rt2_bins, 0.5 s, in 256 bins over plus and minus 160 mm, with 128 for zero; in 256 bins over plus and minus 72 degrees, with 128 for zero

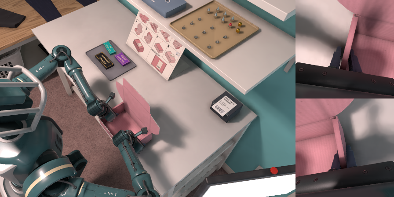R 448 -170 824, 49 0 -87, 1 -100 1, 9. L 443 63 823, 49 14 -86, 5 -99 -14, 19. Base. Camera 138 -610 1965, 36 45 -81, 79 -62 0

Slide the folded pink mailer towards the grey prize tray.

0 128 128 128 128 128 128 243 128 127 129 125 127 128 218 128 128 128
